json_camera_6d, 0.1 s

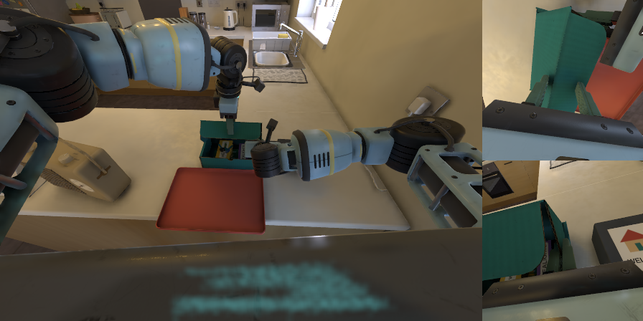R 72 -68 604, 5 -33 94, 100 4 -3, 2. L -33 -122 545, 0 57 82, -5 82 -56, 50. Base. Head -3 49. Camera 524, 0 -66 -75
{"right": {"position": [0.072, -0.068, 0.604], "rotation": [0.027, -0.944, -0.329, 0.999, 0.041, -0.034], "gripper": 0.002}, "left": {"position": [-0.033, -0.122, 0.545], "rotation": [0.999, 0.047, -0.028, -0.054, 0.824, -0.565], "gripper": 0.050}, "base": [0.000, 0.000, 0.000], "head": [-0.056, 0.854]}

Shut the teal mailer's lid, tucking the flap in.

{"right": {"position": [0.072, -0.068, 0.603], "rotation": [0.031, -0.944, -0.329, 0.999, 0.040, -0.022], "gripper": 0.015}, "left": {"position": [-0.033, -0.119, 0.549], "rotation": [0.998, 0.052, -0.023, -0.055, 0.808, -0.586], "gripper": 0.050}, "base": [0.000, 0.000, 0.000], "head": [-0.056, 0.853]}
